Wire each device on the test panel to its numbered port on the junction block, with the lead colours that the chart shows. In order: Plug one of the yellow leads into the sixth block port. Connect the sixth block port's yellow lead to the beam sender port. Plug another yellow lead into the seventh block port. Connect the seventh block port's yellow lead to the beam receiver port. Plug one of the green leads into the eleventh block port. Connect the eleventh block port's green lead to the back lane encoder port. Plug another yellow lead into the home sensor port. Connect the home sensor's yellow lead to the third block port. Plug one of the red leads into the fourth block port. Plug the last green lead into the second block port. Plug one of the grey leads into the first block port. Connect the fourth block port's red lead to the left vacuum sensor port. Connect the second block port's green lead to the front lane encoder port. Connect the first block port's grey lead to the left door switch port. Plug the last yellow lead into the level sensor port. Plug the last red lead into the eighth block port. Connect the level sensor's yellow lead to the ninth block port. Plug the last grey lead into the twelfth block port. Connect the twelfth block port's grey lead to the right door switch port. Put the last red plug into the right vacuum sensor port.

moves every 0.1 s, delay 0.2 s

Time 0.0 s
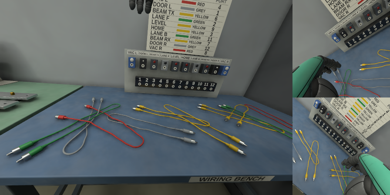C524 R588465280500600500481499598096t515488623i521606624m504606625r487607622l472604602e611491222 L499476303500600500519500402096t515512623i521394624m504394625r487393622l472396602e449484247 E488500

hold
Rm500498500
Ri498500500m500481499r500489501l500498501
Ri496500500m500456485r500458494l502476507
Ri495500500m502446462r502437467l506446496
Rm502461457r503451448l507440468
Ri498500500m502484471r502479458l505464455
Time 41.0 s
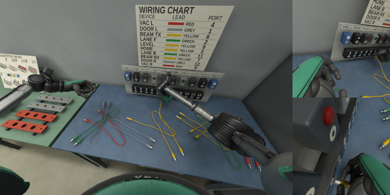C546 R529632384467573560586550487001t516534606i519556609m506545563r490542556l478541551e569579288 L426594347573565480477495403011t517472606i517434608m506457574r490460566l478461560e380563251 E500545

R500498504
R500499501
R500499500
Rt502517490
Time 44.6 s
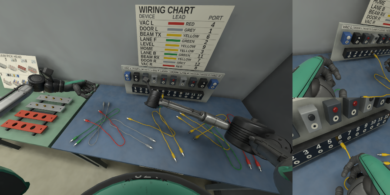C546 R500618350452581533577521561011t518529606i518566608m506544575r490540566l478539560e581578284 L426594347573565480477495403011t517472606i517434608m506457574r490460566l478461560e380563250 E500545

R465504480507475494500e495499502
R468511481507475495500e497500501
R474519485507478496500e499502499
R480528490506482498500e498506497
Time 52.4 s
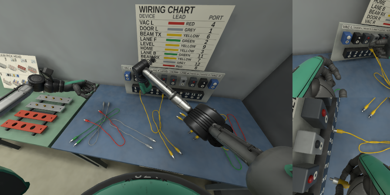C546 R491605378455566560568569475002t519533607i519556608m507545562r490543555l478542551e547574293 L426594347573565480477495403011t517472606i517434608m506457574r490460566l478461560e380562250 E500545

hold
R500500500t500508496
Ri501490494
hold
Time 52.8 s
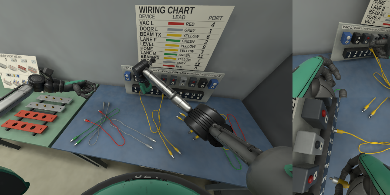C546 R491606378455566561568569475002t520533607i519556609m507545562r490543555l478542551e547574293 L426595347573565480477495403011t517472606i517434608m506457574r490460566l478461560e380563250 E500545

R501499502502499499500
R504499509506494497500
R506499515509491496500
R506499515507494497500
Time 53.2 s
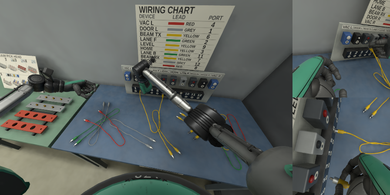C546 R491605379455565561570568480003t520533607i518556608m507545562r490543555l478542551e548574293 L426595347573565480477495403011t517472606i517434608m506457574r490460566l478461560e380563250 E500545

R503499511
R502499508501499500500
R501499506
R501499505
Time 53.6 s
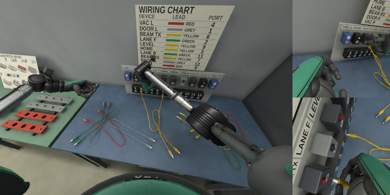C546 R493605384453562563573567489003t520533607i518556608m507545562r490543555l478542551e549573293 L426595347573565480477495403011t517472606i517434608m506457574r490460566l478461560e380563250 E500545

R501499504
hold
Rt501510495i502488493
Rt501512494i503486492
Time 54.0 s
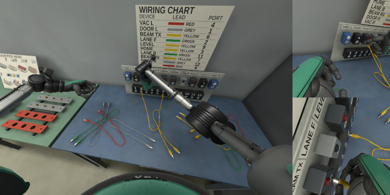C546 R493605386452562563573567489002t519533607i518556608m507545562r490543555l478542551e549572294 L426594347573565480477495403011t517472606i517434608m506457574r490460566l478461560e380563251 E500545

Rt502514492i502484489
Rt502516491i501482487
hold
Rt503518490i504482488
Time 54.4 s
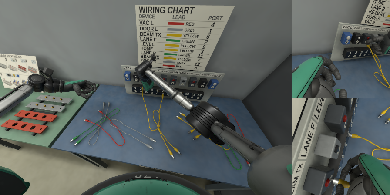C546 R493605386452562563573568489002t518534606i519556608m507545562r490543555l478542551e549572294 L426594347573565480477495403011t517472606i517434608m506457574r490460566l478461560e380563250 E500545

R501499502
R502497504
R503496506
R503496509
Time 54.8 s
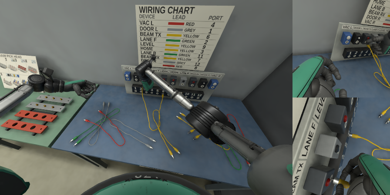C546 R493605386452562563573567489002t518534606i519556608m507545562r490543555l478542551e549572294 L426594347573565480477495403011t517472606i517434608m506457574r490460566l478461560e380563250 E500545

R502497511
R502497512
hold
Rt502517490
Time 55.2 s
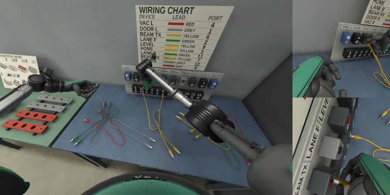C546 R494604388453562562573567489002t518534606i518556608m507545562r490543555l478542551e548570296 L426594348573565480477495403011t517472606i517434608m506457574r490460566l478461560e380563251 E500545

R501498504
R500499500
R500500499
hold
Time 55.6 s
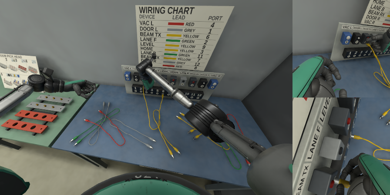C546 R494604388453562563573567489002t518534606i518556609m507545562r490543555l478542551e548571295 L426594347573565480477495403011t517472606i517434608m506457574r490460566l478461560e380563250 E500545

hold
Rt501514492i503484490
Rt500506497i501493497
Rt500499500i499500500
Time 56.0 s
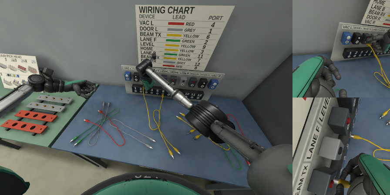C546 R494604387452562563573567489002t518534606i519556609m507545562r490543555l478542551e548571295 L426594347573565480477495403011t517472606i517434608m506457574r490460566l478461560e380563250 E500545

Ri500501500
Rt500498500i500501500
Rt500497500i500502499
Rt500495500i499505499m500500501r500499501l500500501
Rt499493500i499509499m500499505r500498504l500498504
Rt499497500i499506500m500498507r500497505l500499503
